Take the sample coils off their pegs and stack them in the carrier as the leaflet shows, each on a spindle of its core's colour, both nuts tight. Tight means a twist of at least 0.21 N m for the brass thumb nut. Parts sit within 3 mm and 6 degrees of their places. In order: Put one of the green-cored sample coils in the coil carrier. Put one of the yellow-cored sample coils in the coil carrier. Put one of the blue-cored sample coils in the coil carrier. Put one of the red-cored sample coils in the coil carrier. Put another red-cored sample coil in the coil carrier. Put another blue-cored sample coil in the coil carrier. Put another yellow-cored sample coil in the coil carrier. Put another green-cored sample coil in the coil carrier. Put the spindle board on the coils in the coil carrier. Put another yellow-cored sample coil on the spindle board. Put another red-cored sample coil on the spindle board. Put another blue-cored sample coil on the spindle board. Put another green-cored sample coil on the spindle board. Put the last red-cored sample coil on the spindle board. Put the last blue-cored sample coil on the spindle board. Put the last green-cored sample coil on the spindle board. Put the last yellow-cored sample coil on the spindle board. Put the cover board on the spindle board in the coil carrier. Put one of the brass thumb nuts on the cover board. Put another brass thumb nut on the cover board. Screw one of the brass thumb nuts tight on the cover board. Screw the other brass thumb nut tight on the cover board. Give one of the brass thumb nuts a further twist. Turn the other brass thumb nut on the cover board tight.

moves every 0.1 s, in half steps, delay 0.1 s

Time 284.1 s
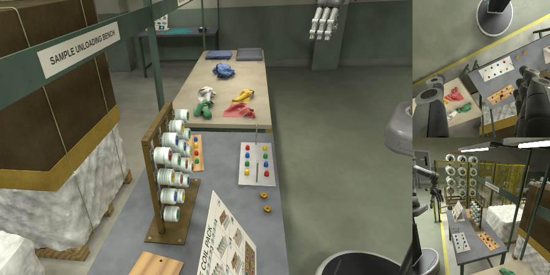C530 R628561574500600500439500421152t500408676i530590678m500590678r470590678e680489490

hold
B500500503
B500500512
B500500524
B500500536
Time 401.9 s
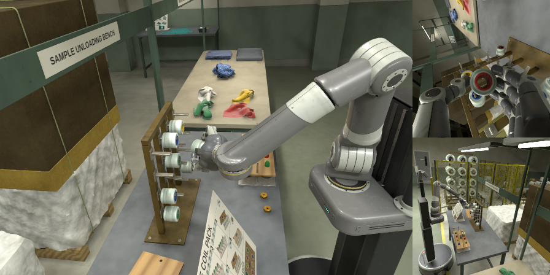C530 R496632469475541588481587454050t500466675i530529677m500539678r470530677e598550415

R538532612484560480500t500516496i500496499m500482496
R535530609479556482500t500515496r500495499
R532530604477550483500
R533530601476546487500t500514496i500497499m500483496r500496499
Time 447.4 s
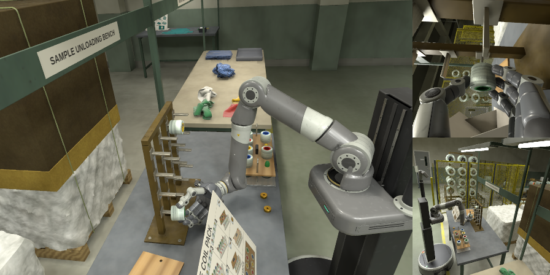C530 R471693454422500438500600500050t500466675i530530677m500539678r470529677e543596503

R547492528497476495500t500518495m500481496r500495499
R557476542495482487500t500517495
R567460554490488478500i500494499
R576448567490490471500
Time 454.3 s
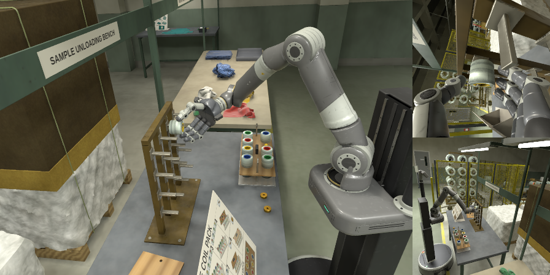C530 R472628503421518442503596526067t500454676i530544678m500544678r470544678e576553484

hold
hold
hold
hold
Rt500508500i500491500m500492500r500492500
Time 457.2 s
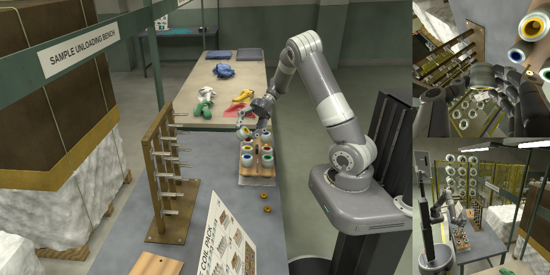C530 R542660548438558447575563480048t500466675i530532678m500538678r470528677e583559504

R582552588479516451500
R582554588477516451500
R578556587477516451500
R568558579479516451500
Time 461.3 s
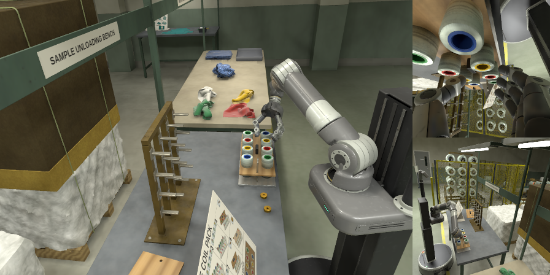C530 R569682575467572438585494448067t500454676i530544678m500544678r470544678e578591531

R423482417496534481500
R419492414493536482500
R423498417493538482500
R425502419491538482500e428492404
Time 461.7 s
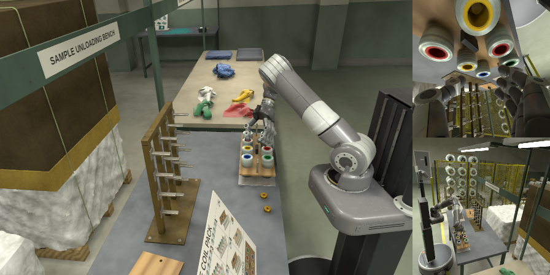C530 R552678557461574445567481428067t500454676i530544678m500544678r470544678e562581513

R427506420491538484500e430502404
R428508422491538484500
R431508427491538484500
R436508432493534486500
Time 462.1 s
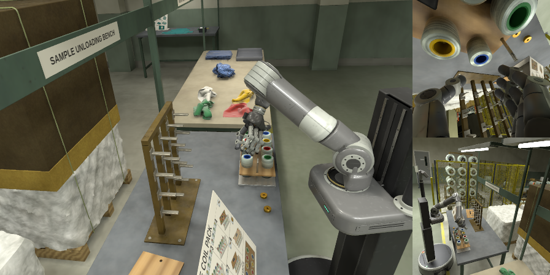C530 R537679542456576452543471414067t500454676i530544678m500544678r470544678e547580491

R451506449494524491500
R468502467495516495500
R487500485
R497500495
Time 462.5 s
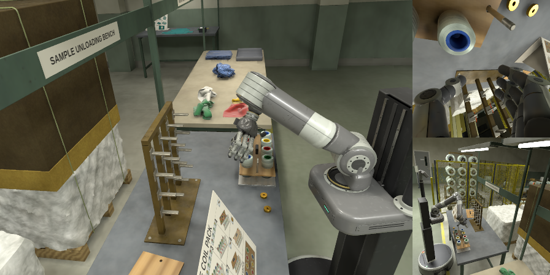C530 R525681530453578458521464409067t500454676i530544678m500544678r470544678e538583474

hold
hold
Rt500499500i500501500r500501500
Rt500492502i500511502m500507502r500513502
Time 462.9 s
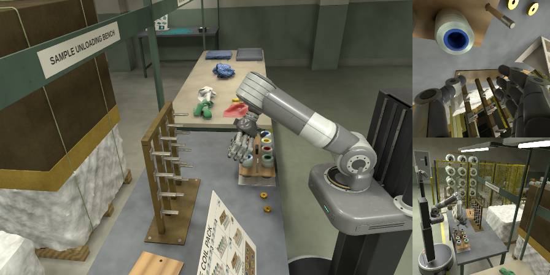C530 R525681530453578458521464409067t500454676i530544678m500544678r470544678e538583473

Rt500478505i500534501m500521504r500538501
Rt500463502i500564488m500534502r500555494
Rt500461498i500558485m500533499r500556484
Rt500475497i500540483m500526496r500538483
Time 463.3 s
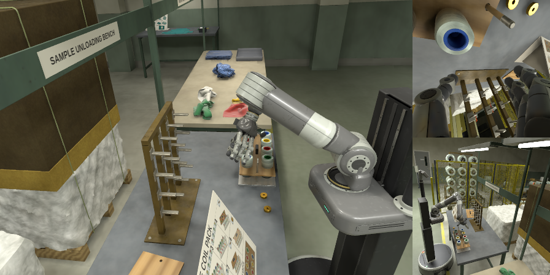C530 R525681530453578458522464409119t500428680i530592676m500571682r470589677e538583473

Ri500521486r500521487
Rt500492497i500508493r500512492
Rt500496498i500509492r500508494
R500498498t500501499i500506495m500496500r500506495
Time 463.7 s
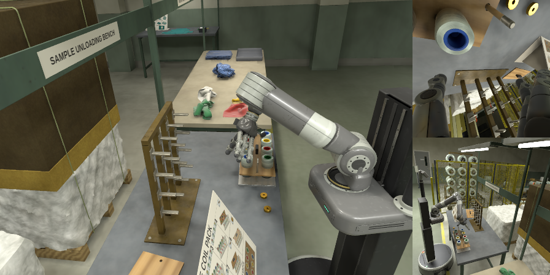C530 R525681530453578458522464409152t500409677i530619662m500590678r470621660e538583473

R503488496504490503500t500511500m500488500
R504474489509478506500t500512500m500488500
R501452465516464509500t500510499m500489499
R494434440520450512500t500508499m500489499
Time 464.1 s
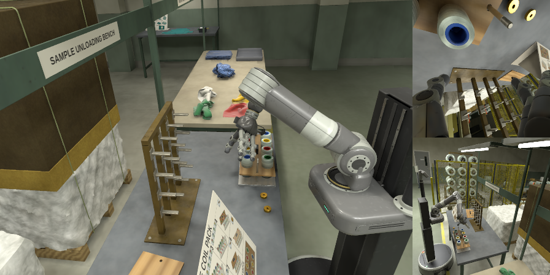C530 R526677528456578456533469411135t500419677i530624657m500578678r470624657e540580472

R485424415523442515500t500507500m500489500
R477424403523438517500t500506500m500488500
R472432398521438517500t500507500m500487500
R470440398519440516500t500508499m500488500
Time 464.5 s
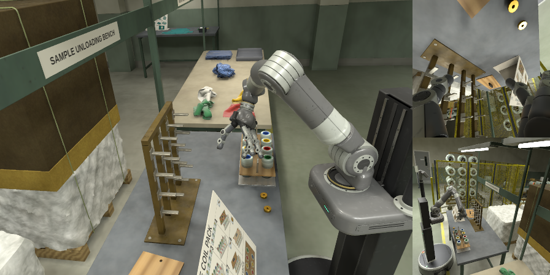C530 R522661510466582454571490430113t500427676i530625657m500564678r470625657e553563455

R466446397517442516500t500508499m500488500
R464452397517442516500t500508499m500488500
R458458394517438518500t500509500m500488500
R455462389516434520500t500510500m500488500
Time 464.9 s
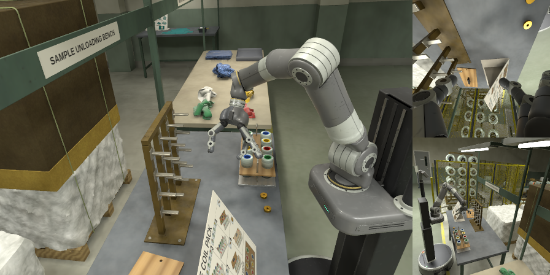C530 R514649487477585454595509469090t500436675i530625657m500549678r470625657e570553439

R450468386516432520500t500510500m500488500
R446474385516432520500t500510500m500488500
R442482386514432521500t500510500m500489500
R442490386514430521500t500512500m500495500
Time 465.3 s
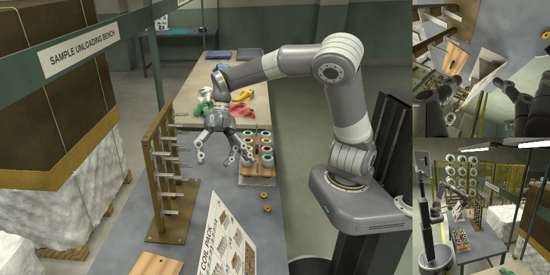C530 R503643462488589456594524523064t500447676i530625657m500535678r470625657e581549431

R439500390514430521500t500512500m500496500e490514469
R436506391512430523500t500512500e478522467
R434516395512432523500t500512500m500498500
R433522399512432521500t500508500m500499500
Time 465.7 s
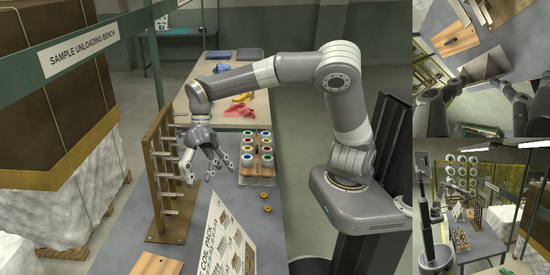C530 R491643440495592461568532566048t500458676i530625657m500530678r470625657e579552425

R431530400510430520500t500504499i500499501m500490498r500498502
R428540402510430522500t500503500i500500499m500499500r500501500
R427550408510432522500t500504499i500499500m500495499r500499501
R426556413510432520500t500511498i500497503m500489497r500495504
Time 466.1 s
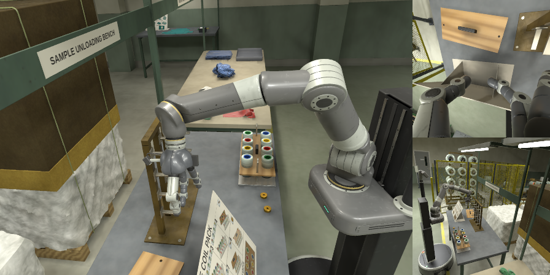C530 R473651415501595470511530595035t500466675i530623659m500525677r470625657e569561418

R425566419508430520500t500500501i500503497m500502500r500499500
R424574423508432520500t500500501m500507502r500505496
R425580428508434520500r500503497e437584477
R428586434506434520500m500505501r500503497e438590481
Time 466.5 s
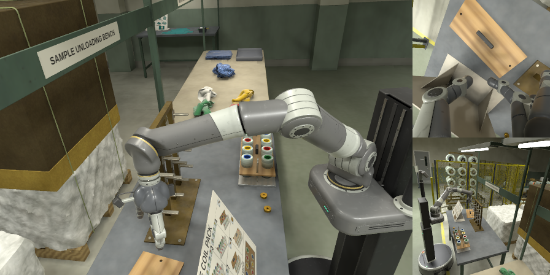C530 R459663399502597477463522590031t500470675i530622659m500524677r470619662e554576413

R428594443506434520500r500505496
R430598451506436520500
R441598461507442518500
R453590472507450516500
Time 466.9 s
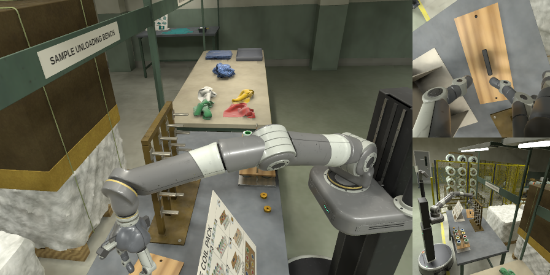C530 R442686384499599484417508556036t500469676i530624657m500529678r470622660e540598411

R470568486504464511500r500503497
R484544497502478509500
R493520503499490506500
Rr500503497
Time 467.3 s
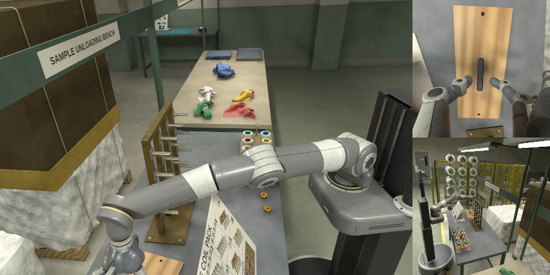C530 R436699381496599487406500533036t500469676i530624657m500529678r470622659e534613412

R497500504
Rr500504496
hold
hold
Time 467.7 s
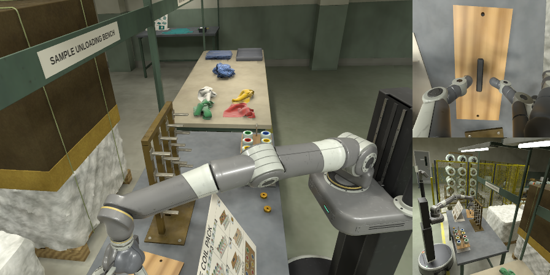C530 R436699381495599486406500533036t500469676i530624657m500529678r470622659e534613412

hold
R502500502
hold
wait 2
R502518502502500500500
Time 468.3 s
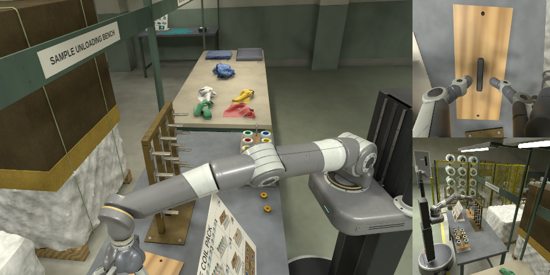C530 R436699382495599486406500533036t500469676i530624657m500529678r470622659e534612412

R504536503
R504548501
R502548500
R502540502
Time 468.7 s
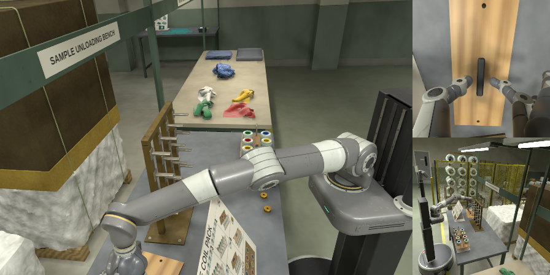C530 R437706382495599488406500533036t500469676i530624657m500529678r470622659e534615411

R500532502500500500500
R500516500
hold
hold
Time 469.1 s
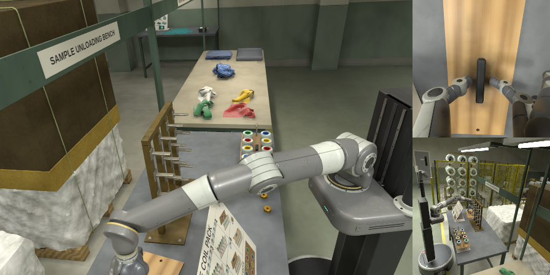C530 R437713382495599487406500533036t500469676i530624657m500529678r470622659e533618411

R500500500
Rt500504500m500496500r500503498
Rt500505500m500495500
Rt500505500m500495500
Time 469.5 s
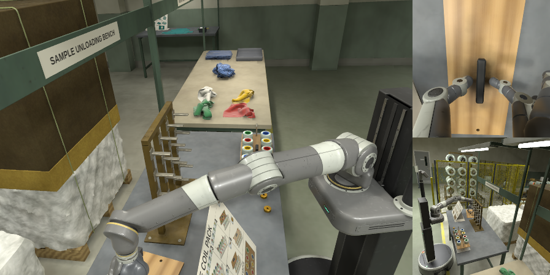C530 R437713382495599487406500533033t500471676i530624657m500527678r470623658e533618411

Rt500505500m500495500
Rt500505500m500495500
Rt500505500m500495500
Rt500505500m500495500
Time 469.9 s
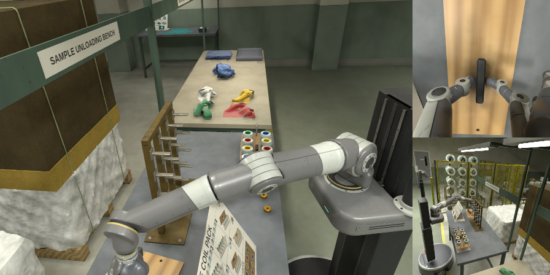C530 R437713382495599487406500533023t500476676i530624657m500522678r470624657e533618411

Rt500505500m500495500
Rt500499500m500495500
Rt500501500m500499500
Rt500509497i500497503m500487495r500497503
Rt500518493i500493506m500476488r500493506
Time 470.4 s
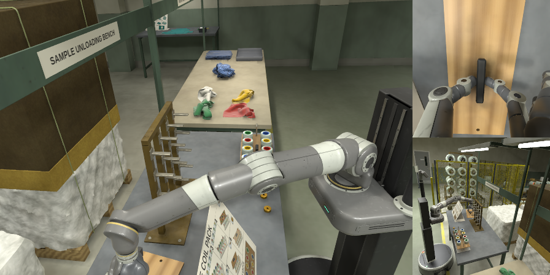C530 R437713382495599487406500533016t500478676i530624657m500517679r470625657e533618411

R500498500t500524489i500493506m500467482r500493506
R500486500i500492506m500468483r500492506
R500470500i500492506m500468483r500492506
R500450500i500492506r500492506
